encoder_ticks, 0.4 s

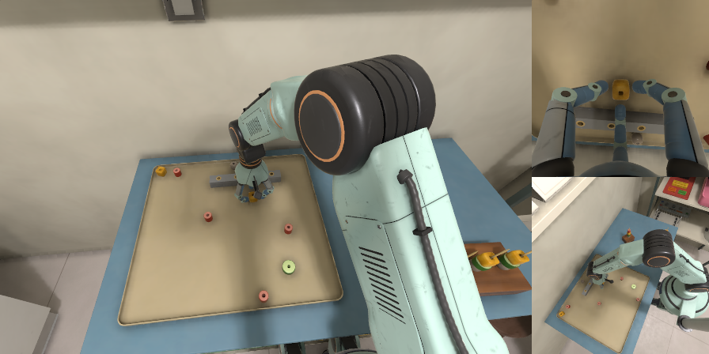R joints -21 34 93 -5 44 -42, 480 192 842, -1 0 -100, 40 92 0, 41, tips 0 -29 146, 24 14 146, -25 14 147. Torso joints 228. Base. Camera 50 201 1469, 61 -7 -79, -11 -99 0
1811,2439,3104,1993,2550,1567,41,0,-29,146,24,14,146,-25,14,147,228,0,0,2048

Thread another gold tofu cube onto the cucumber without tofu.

1811,2457,3106,1991,2530,1570,24,0,-21,146,15,9,146,-20,11,147,228,0,0,2048
